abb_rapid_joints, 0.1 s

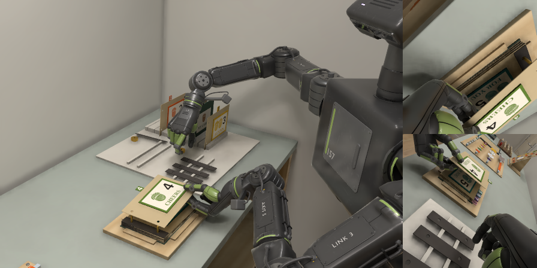R joints 85 93 -96 104 117 -53 -54, 380 -410 918, 0 1 -100, 61 79 0, 31, tips 15 15 110, 16 77 109, 6 44 75, -10 40 66, -21 39 60. L joints 52 5 -89 112 3 -75 -113, 406 -173 928, 78 -62 6, -3 5 100, 0, tips 14 -38 124, 24 -54 125, 6 -52 126, -10 -42 57, -21 -41 52. Torso joints 417. Base. Camera 567 738 1528, -18 -89 -42, -98 17 7
T_ROB_R: MoveAbsJ [85.0,93.2,-96.5,104.1,117.4,-53.2,-53.9], vmax, fine, tool0;
T_ROB_R: g_MoveTo 30.7;
T_ROB_R: Set_thumb [15.4,14.6,110.3];
T_ROB_R: Set_index [15.7,77.2,109.1];
T_ROB_R: Set_middle [6.2,43.6,74.6];
T_ROB_R: Set_ring [-9.5,40.5,66.1];
T_ROB_R: Set_little [-20.9,39.0,59.6];
T_ROB_L: MoveAbsJ [51.7,5.5,-89.1,112.4,2.6,-75.4,-113.2], vmax, fine, tool0;
T_ROB_L: g_MoveTo 0.5;
T_ROB_L: Set_thumb [14.4,-37.6,124.3];
T_ROB_L: Set_index [23.8,-54.0,125.4];
T_ROB_L: Set_middle [6.3,-52.2,125.8];
T_ROB_L: Set_ring [-9.7,-42.3,57.0];
T_ROB_L: Set_little [-21.2,-41.2,52.0];
Set_torso [416.7];
Set_base [0.0,0.0,0.0];

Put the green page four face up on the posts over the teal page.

T_ROB_R: g_MoveTo 27.2;
T_ROB_R: Set_thumb [15.6,17.0,106.3];
T_ROB_R: Set_index [16.8,74.2,107.2];
T_ROB_R: Set_middle [6.2,43.7,75.0];
T_ROB_R: Set_ring [-9.6,40.6,66.6];
T_ROB_R: Set_little [-21.2,39.0,60.4];
T_ROB_L: MoveAbsJ [51.2,5.7,-89.5,112.0,1.6,-74.5,-112.8], vmax, fine, tool0;
T_ROB_L: g_MoveTo 0.0;
T_ROB_L: Set_thumb [13.0,-44.4,122.3];
T_ROB_L: Set_index [23.0,-50.8,124.3];
T_ROB_L: Set_middle [6.1,-49.6,124.6];
T_ROB_L: Set_ring [-9.8,-41.5,56.9];
T_ROB_L: Set_little [-20.9,-41.1,52.3];
